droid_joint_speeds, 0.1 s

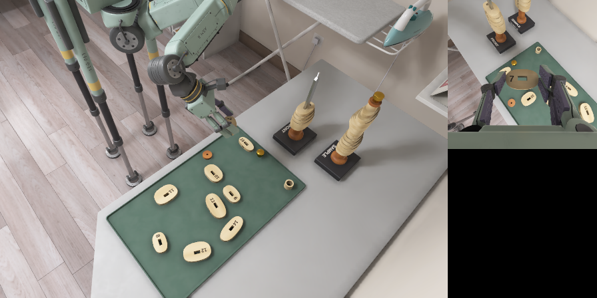R joints -54 116 81 125 98 102 -123, 691 29 245, 42 48 -77, 78 -62 4, 63. Torso joints 607. Base. Camera 1085 -377 937, -40 40 -83, 67 74 4

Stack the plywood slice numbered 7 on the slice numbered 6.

[-0.75, -0.30, -0.55, -0.01, 0.19, -0.35, 1.32, 0.55, 0.003, 0.000, 0.000, 0.00]
